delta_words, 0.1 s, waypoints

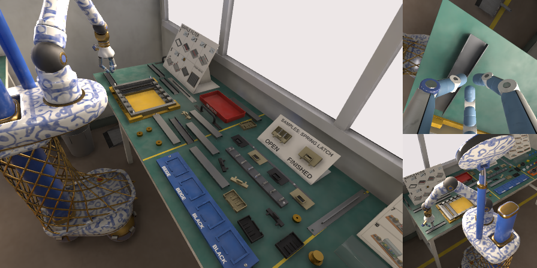R -522 640 1294, 0 100 1, 85 -1 53, 12, tips 0 -14 146, 12 7 146, -12 7 146. Base. Camera 677, 4 66 75, 100 -6 0

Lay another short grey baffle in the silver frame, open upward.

R right 2 down 24 near 1 tipaway 0 close 1t500500500i499500500m501499500 B500500501
